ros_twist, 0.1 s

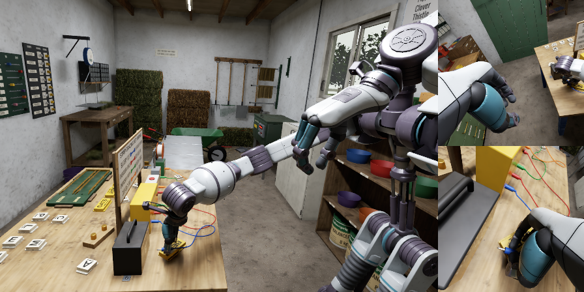R 807 -8 33, 13 25 -96, -6 -96 -26, 0, tips 22 44 133, 28 69 136, 9 56 78. L 476 291 488, 5 -18 -98, -96 -26 0, 23, tips 21 -36 153, 30 -80 155, 6 -80 154. Base. Camera 729 751 643, -11 -96 -26, -99 10 6

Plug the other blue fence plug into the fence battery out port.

right_twist: {linear: {x: 0.081, y: -0.005, z: -0.010}, angular: {x: -0.04, y: 0.05, z: -0.01}}
right_gripper: {position: 0.000}
right_thumb: {thumb_x: 0.003, thumb_y: 0.025, thumb_z: -0.020}
right_index: {index_x: 0.007, index_y: -0.021, index_z: -0.020}
right_middle: {middle_x: 0.000, middle_y: 0.000, middle_z: 0.000}
left_twist: {linear: {x: 0.000, y: 0.000, z: 0.000}, angular: {x: 0.00, y: 0.00, z: 0.00}}
left_gripper: {position: 0.024}
left_thumb: {thumb_x: 0.000, thumb_y: 0.000, thumb_z: 0.000}
left_index: {index_x: 0.000, index_y: 0.000, index_z: 0.000}
left_middle: {middle_x: 0.000, middle_y: 0.000, middle_z: 0.000}
cmd_vel: {linear: {x: 0.000, y: 0.000}, angular: {z: 0.00}}
